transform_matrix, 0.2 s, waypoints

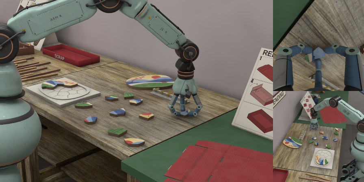R 549 -276 8, 1 0 -100, -37 93 0, 37, tips 0 -27 133, 23 13 133, -23 13 133. Base. Camera -548 -1307 660, 60 72 -35, 77 -64 1
matrix: -0.930 -0.368 0.007 0.549 -0.368 0.930 0.004 -0.276 -0.008 0.001 -1.000 0.008; gripper: 0.037; thumb: 0.000 -0.027 0.133; index: 0.023 0.013 0.133; middle: -0.023 0.013 0.133
base: 0.000 0.000 0.000

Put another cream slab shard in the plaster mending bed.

gripper: 0.026; thumb: 0.000 -0.022 0.133; index: 0.018 0.010 0.133; middle: -0.018 0.010 0.133
